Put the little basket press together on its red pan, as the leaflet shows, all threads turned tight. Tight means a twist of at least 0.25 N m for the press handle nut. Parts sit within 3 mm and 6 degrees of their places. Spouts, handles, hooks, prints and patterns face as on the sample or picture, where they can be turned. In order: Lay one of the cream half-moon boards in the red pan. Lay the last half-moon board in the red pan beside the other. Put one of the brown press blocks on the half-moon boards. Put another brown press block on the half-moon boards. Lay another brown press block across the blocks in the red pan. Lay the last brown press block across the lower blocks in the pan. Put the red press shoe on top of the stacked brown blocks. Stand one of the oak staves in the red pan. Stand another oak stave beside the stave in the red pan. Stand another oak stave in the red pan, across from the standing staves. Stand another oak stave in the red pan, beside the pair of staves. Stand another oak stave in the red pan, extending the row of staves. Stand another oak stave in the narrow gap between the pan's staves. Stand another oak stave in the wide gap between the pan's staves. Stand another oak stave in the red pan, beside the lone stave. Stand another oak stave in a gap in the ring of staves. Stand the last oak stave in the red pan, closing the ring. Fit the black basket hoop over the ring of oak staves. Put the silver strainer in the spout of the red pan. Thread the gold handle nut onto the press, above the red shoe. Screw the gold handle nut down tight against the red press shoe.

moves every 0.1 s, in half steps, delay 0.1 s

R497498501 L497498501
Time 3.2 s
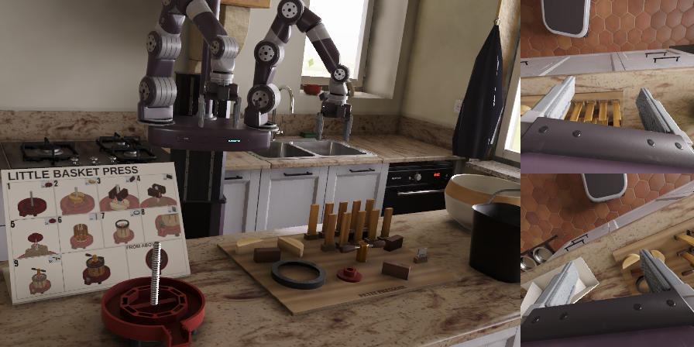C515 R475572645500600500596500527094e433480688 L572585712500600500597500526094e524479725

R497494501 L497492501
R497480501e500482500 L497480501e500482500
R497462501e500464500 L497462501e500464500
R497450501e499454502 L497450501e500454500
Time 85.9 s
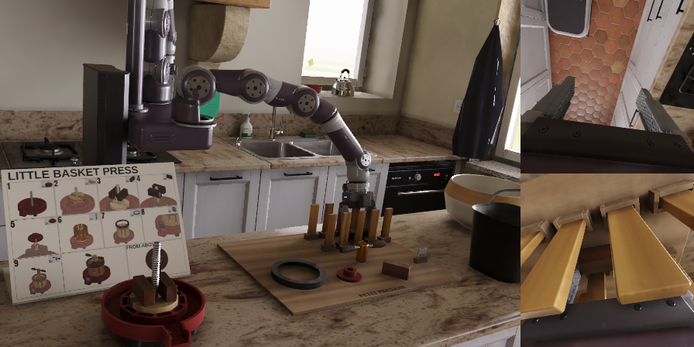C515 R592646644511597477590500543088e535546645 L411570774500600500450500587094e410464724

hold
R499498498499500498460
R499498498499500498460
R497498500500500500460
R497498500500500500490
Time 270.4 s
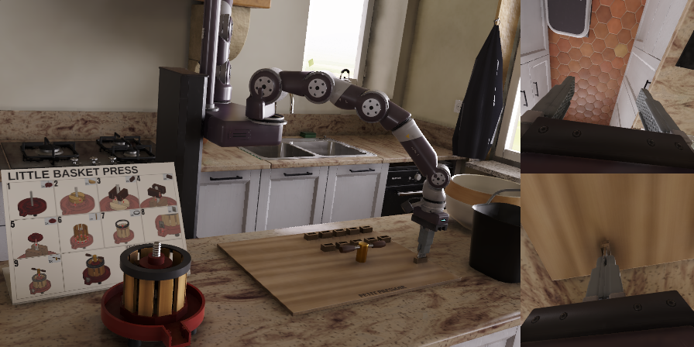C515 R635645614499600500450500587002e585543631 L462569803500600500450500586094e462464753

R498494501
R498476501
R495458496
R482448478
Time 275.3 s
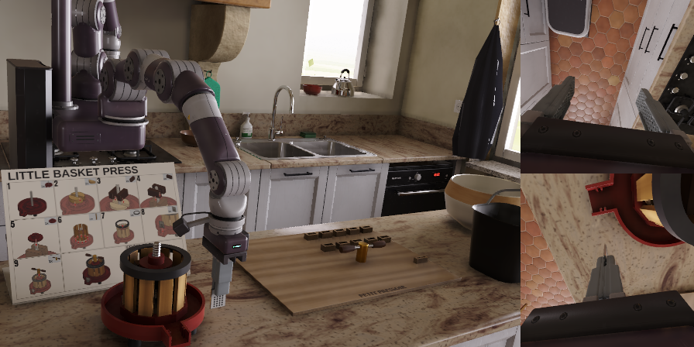C515 R490625486500600500449500586002e459529534 L364569745500600500449500586094e365465695

B488500500
hold
hold
hold
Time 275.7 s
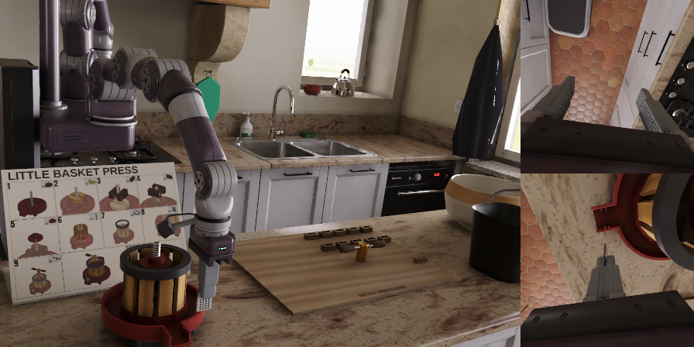C515 R485625483500600500449500586002e453529531 L359569742500600500449500586094e360465693

hold
hold
R496498501
hold
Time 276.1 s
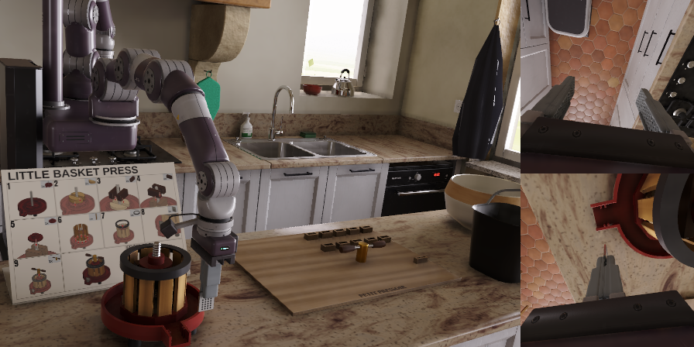C515 R486625483500600500449500586002e453529531 L360569743500600500449500586094e360464692

hold
hold
R485496496
R466498487
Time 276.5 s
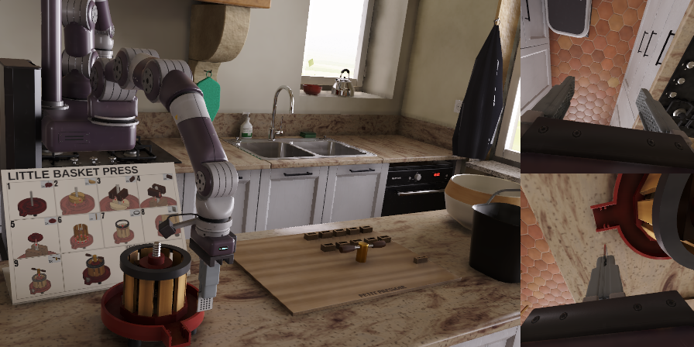C515 R486625483500600500449500586002e453529531 L360569742500600500449500586094e360465692

R445504477
R434510473
R449518480
R473522490500500500500
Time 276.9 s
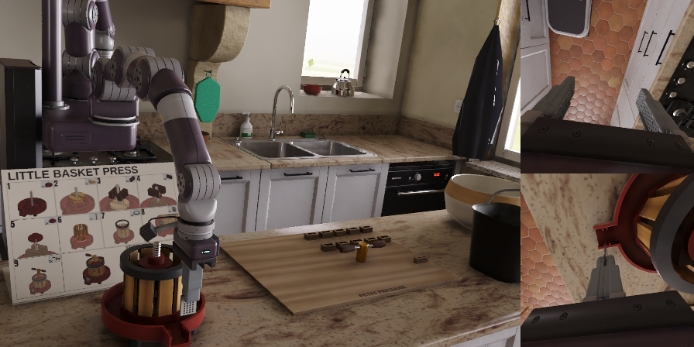C515 R476626479500600500449500586002e448528528 L360569742500600500449500586094e360465692

R492516499
hold
hold
hold
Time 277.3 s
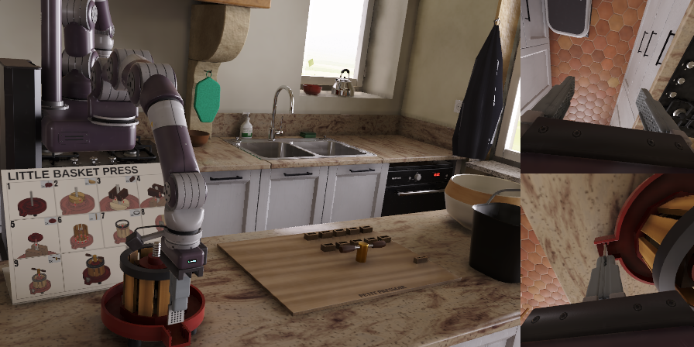C515 R473630477500600500449500586002e446531526 L360569742500600500449500586094e360464692

hold
hold
R500502503
R501506504497500500500
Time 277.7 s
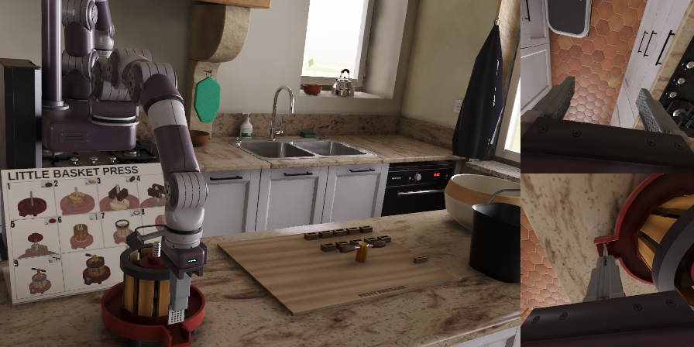C515 R473630477500600500449500586002e446531526 L360569742500600500449500586094e360465692

R501508504
R501508504
R500508503499502498500
R500510503
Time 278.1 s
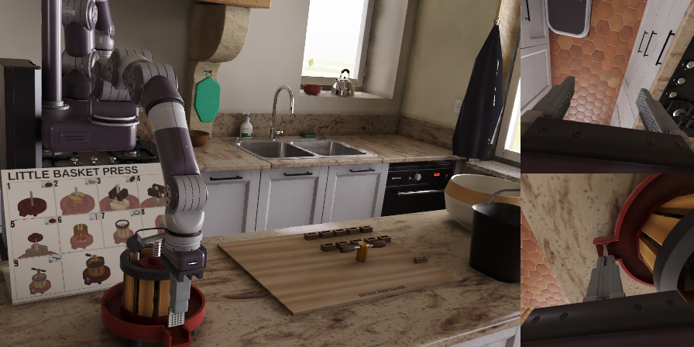C515 R473632477500600499449501586002e446532526 L360569742500600500449500586094e360465692

R500510503
R501508502
R500508500
R498508501
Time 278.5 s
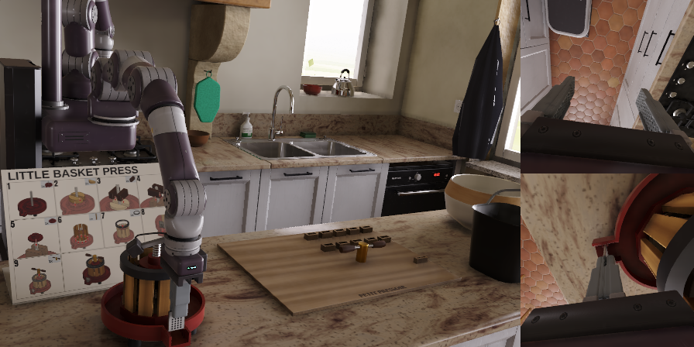C515 R473634478501600499449502586002e446533526 L360569742500600500449500586094e360464692

R500508503
R500506503498500501500
R500506503
R500508503
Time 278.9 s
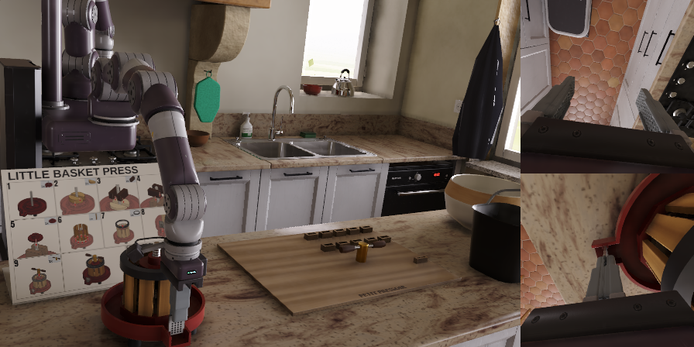C515 R473636477500600498449502586002e447535526 L360569742500600500449500586094e360465692

R498508501
R498508501
R498506501
hold
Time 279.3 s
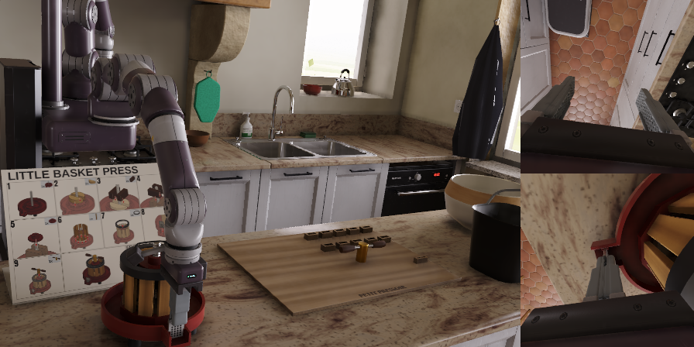C515 R473638477500600498449502586002e447537526 L360569742500600500449500586094e360464692

hold
R498502501500500500512
hold
hold
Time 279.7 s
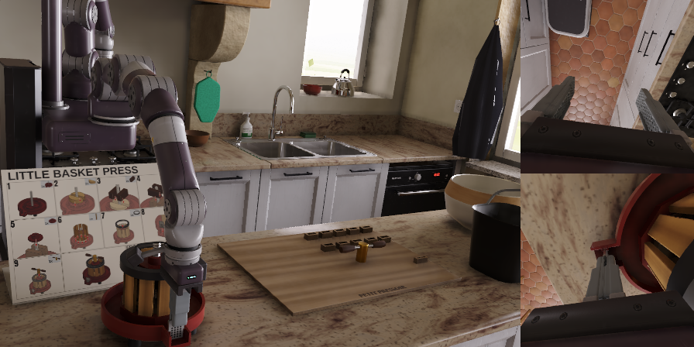C515 R473639477500600498449502586002e447538526 L360569743500600500449500586094e360464692

R501498502
R501486504
R501464504
R507442507
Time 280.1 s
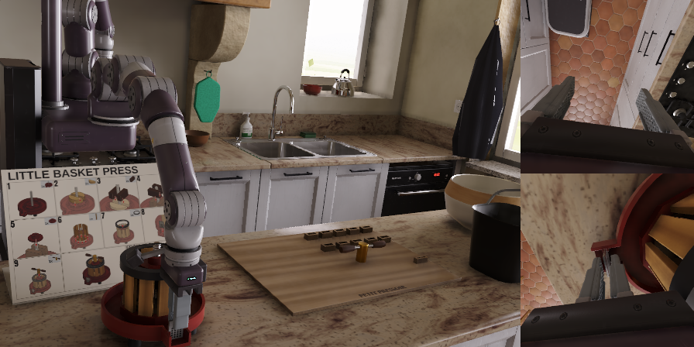C515 R473638477500600498449502586014e447537526 L360569742500600500449500586094e360465692

R519426513
R544436525
R575464540
R597492554503500500529
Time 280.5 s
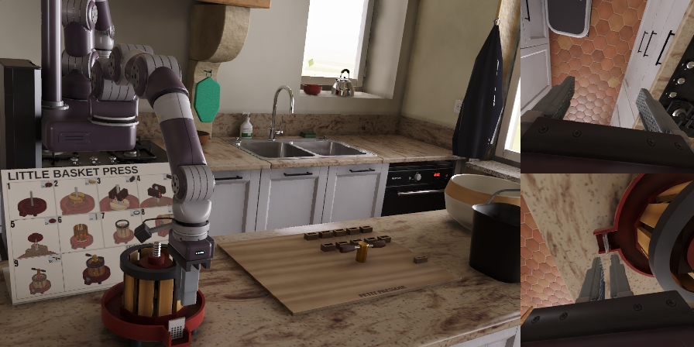C515 R477626480501600498449502586014e449526529 L360569742500600500449500586094e360464692

R603502560
R600504567
R595504573
R588502580
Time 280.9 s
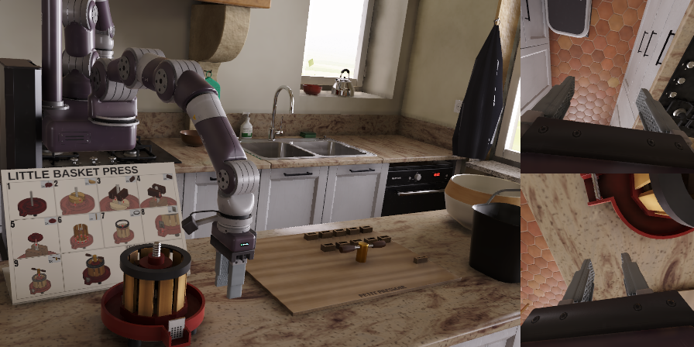C515 R498626491500600499449501586043e460529536 L360569742500600500449500586094e360464692

R579502589
R573502593
R565504596
R557504602502500499500
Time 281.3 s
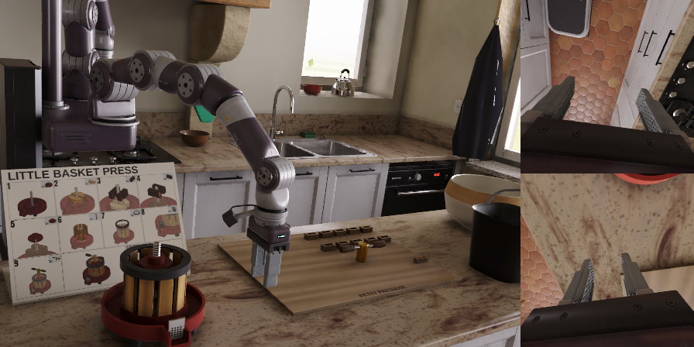C515 R515627509500600499449501586043e470530546 L360569743500600500449500586094e360465692

R548504608
R537502613
R529502614
R517502615
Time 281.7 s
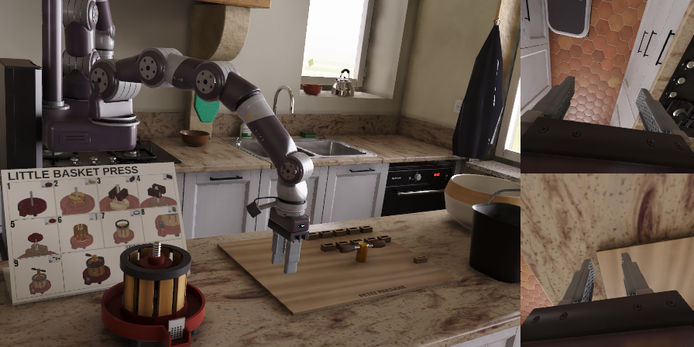C515 R526628531500600499450501586043e477528558 L360569742500600500449500586094e360464692

R509502618
R500502619
R495502618503500500500
R492502601
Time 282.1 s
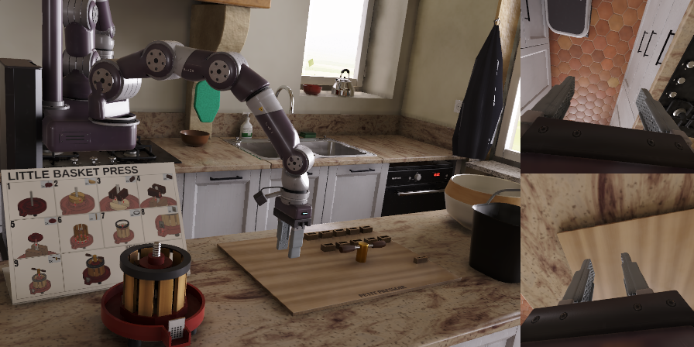C515 R529629555501600499450501586043e481523572 L360569743500600500449500586094e360464692

R492502576
R494500548
R495498521
R498498504
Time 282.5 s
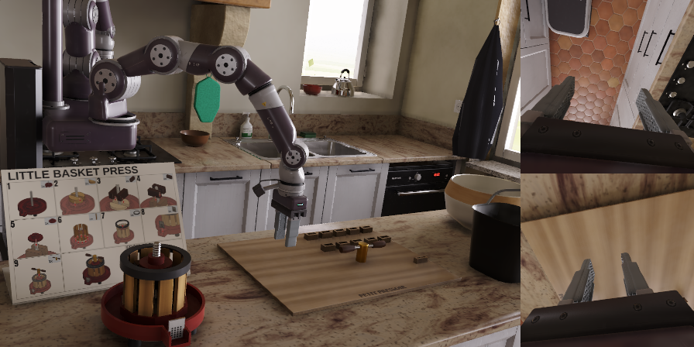C515 R528630572500600499450501586043e483520581 L360569743500600500449500586094e360464692

hold
hold
hold
hold
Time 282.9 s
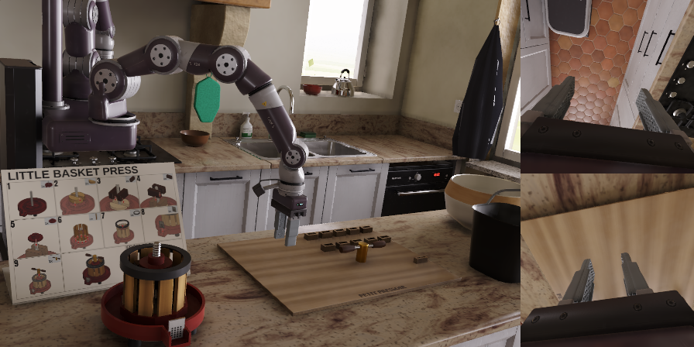C515 R528630572500600500450500586043e483520581 L360569743500600500449500586094e360464692

B506500500
B517500499
B530500499
B541500498
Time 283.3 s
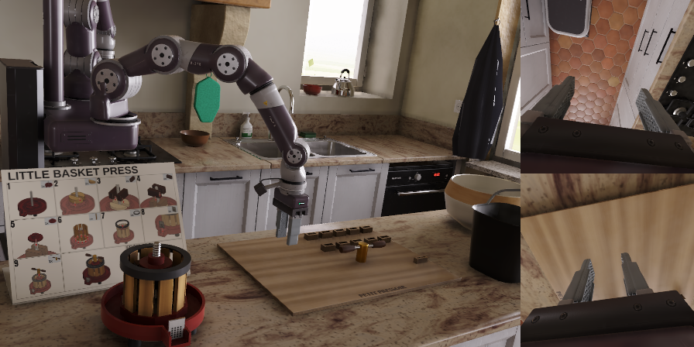C515 R530629574501600500450500586043e485520583 L362568744501600500449500586094e363464694

R510504508 B551500498
B557500498
B561500498
B562500498
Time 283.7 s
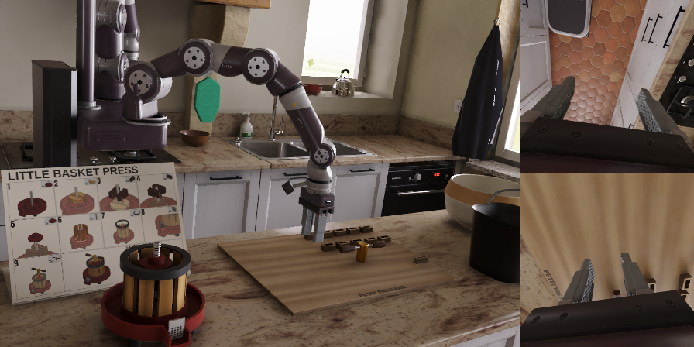C515 R550630585500600500450500587043e502520592 L383569756500600500450500587094e380465704

B560500498
B554500498
B548500498
B538500498
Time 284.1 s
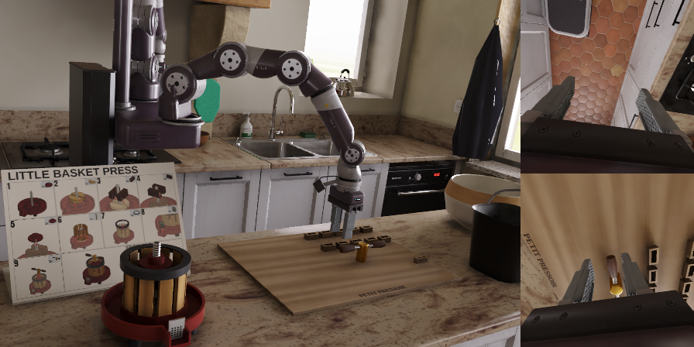C515 R571630596500600500451500587043e523520604 L405569768500600500450500587094e402464716

B527500499
B514500499
hold
hold
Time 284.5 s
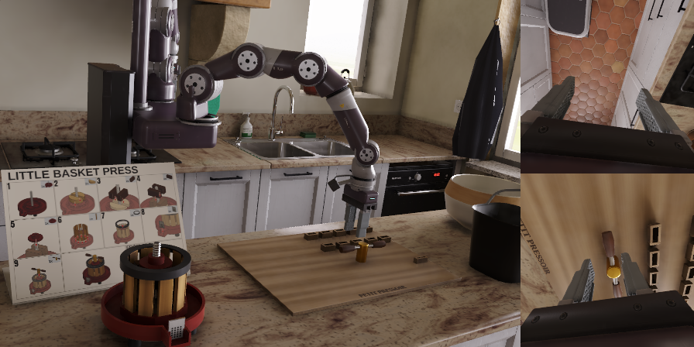C515 R579630600500600500451500587043e533519609 L414569773500600500451500587094e412464722

hold
hold
hold
hold
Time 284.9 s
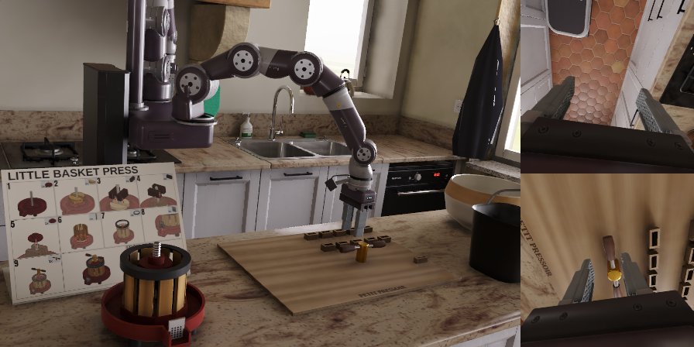C515 R578630599500600500451500587043e533520609 L412569772500600500451500587094e412464722

hold
hold
hold
R509496509
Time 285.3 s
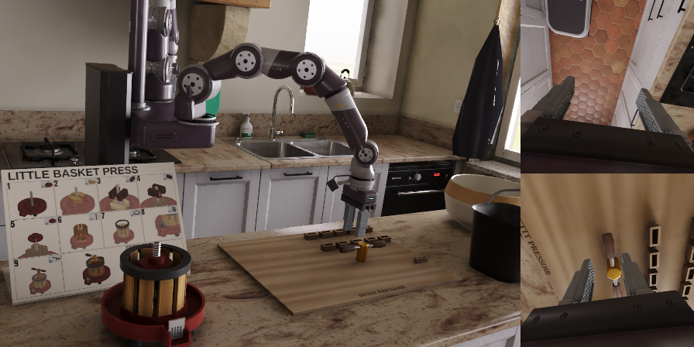C515 R578630600500600500451500587043e533520609 L413569773500600500451500587094e412464722

R524500520
R542504531
R547510535
R537518527
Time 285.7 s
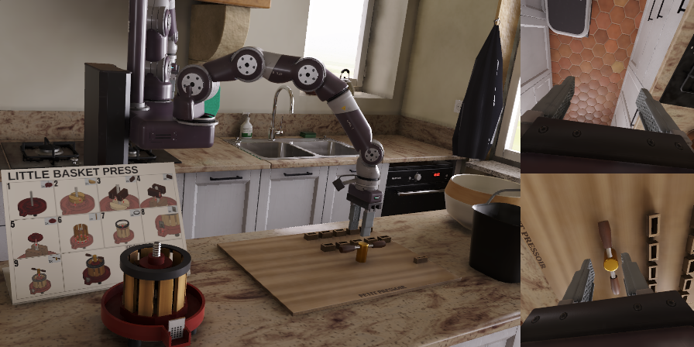C515 R584630604500600500451500587043e535523612 L413569773500600500451500587094e412464722

R517522513
R502516503
hold
hold
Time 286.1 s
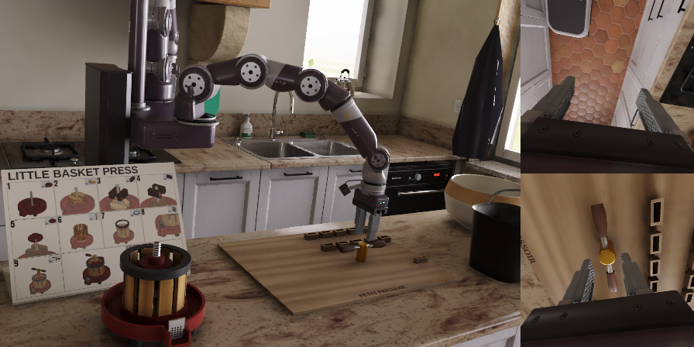C515 R588634607500600500451500587043e537530614 L413569773500600500451500587094e412464722

hold
R498516501
R498536501
R498548501
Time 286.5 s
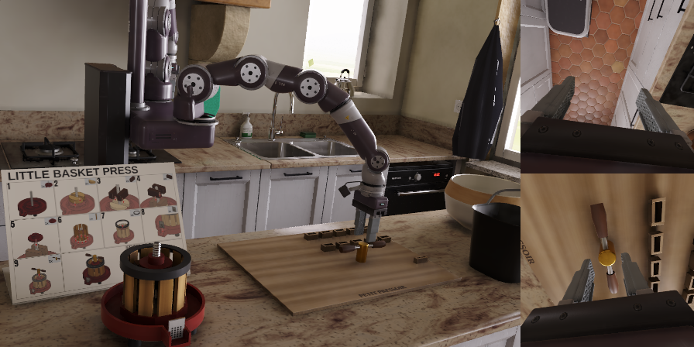C515 R588637607500600500451500587043e537532614 L413569773500600500451500587094e412464722

R500546500
R497538500
R497526500
R497512500
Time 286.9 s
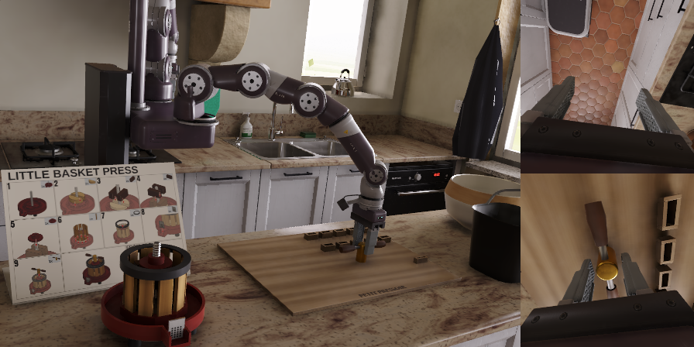C515 R589646607500600500451500587043e537541614 L413569773500600500451500587094e412464722

hold
hold
hold
R497498500500500500460
R497498500500500500460
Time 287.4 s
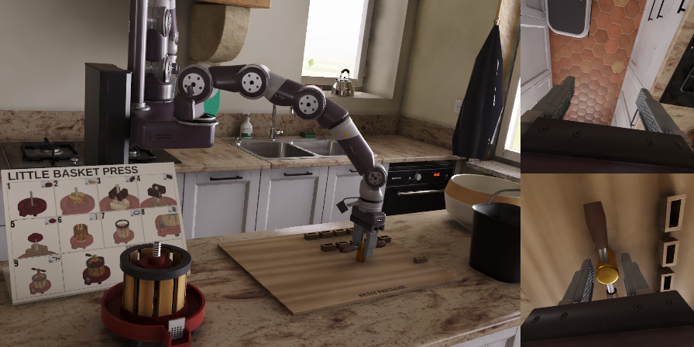C515 R588647607500600500451500587043e537543614 L413569773500600500451500587094e412464722

R497498500500500500469
hold
R497486500
R497468500
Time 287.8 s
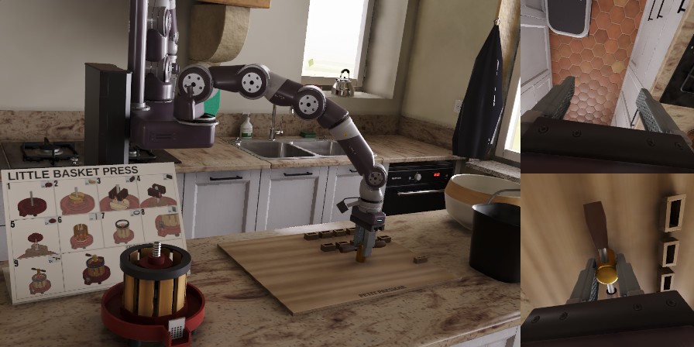C515 R588647607500600500451500587029e537543614 L413569773500600500451500587094e412464722

R490448493
R473438480500498500500
R450440462500494500500
R429448443498490501500
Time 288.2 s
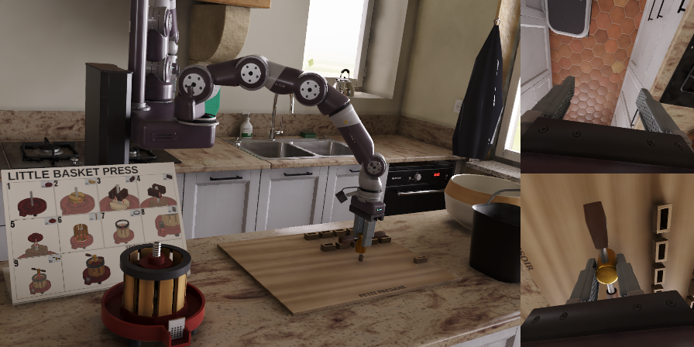C515 R586637604501600500450500587030e536533613 L413569773500600500451500587094e412464722

R415456433500490503500
R412458430501488502500
R414460429501488502500
R414460429498488501500
